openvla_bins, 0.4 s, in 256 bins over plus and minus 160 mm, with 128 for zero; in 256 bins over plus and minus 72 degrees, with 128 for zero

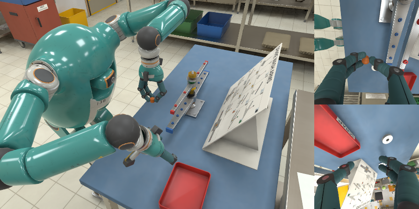R 22 132 661, 40 32 86, -65 -56 51, 57, tips 0 -38 145, 12 36 146, -12 36 146. L -15 -26 828, 5 75 66, 89 27 -38, 8, tips 0 14 145, 12 -9 146, -12 -14 146. Base. Camera 663, -4 -75 -66

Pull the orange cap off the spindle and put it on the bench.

128 128 128 128 128 128 117 128 128 128 128 128 128 128 128 128 125 185 163 128 128 128 0 128 128 128 128 129 128 128 129 128 128 128 128
